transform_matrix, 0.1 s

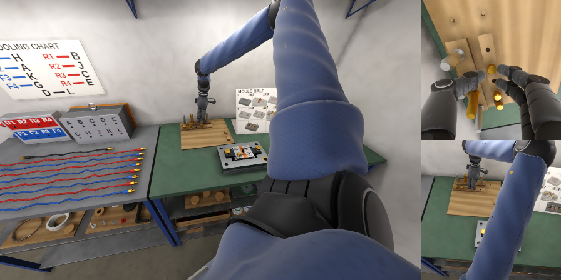R 774 -607 71, 1 11 -99, -67 74 8, 20, tips 0 -22 177, 15 20 178, -15 20 178. Base. Head -44 40. Camera 119 -67 609, 55 -52 -65, -69 -72 0
matrix: -0.744 -0.668 0.009 0.774 -0.663 0.740 0.114 -0.607 -0.083 0.079 -0.993 0.071; gripper: 0.020; thumb: 0.000 -0.022 0.177; index: 0.015 0.020 0.178; middle: -0.015 0.020 0.178
base: 0.000 0.000 0.000
head: -0.761 0.699

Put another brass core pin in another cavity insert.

matrix: -0.744 -0.668 0.017 0.773 -0.662 0.741 0.112 -0.607 -0.087 0.072 -0.994 0.071; index: 0.015 0.021 0.178
head: -0.760 0.699
